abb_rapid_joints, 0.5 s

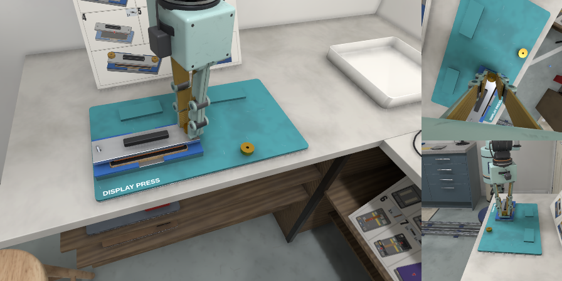R joints -11 69 46 0 65 -5, 1077 194 71, 0 0 -100, 27 -96 0, 27. Torso joints 163. Base. Camera 969 -193 461, 25 62 -74, 94 -33 5
MoveAbsJ [-10.6,68.6,46.4,-0.2,65.3,-5.3], vmax, fine, tool0;
g_MoveTo 27.0;
Set_torso [162.9];
Set_base [0.0,0.0,0.0];

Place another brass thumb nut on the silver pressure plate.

MoveAbsJ [-10.6,68.5,46.4,-0.2,65.3,-5.8], vmax, fine, tool0;
g_MoveTo 44.3;
Set_base [0.0,-0.1,0.0];
